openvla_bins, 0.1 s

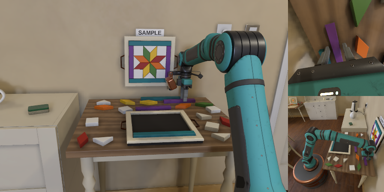R 229 12 1242, -1 95 31, 14 31 -94, 41. Base. Camera 424, 1 -95 -31

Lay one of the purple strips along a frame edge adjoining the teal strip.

128 128 128 128 128 128 13 128 128 128
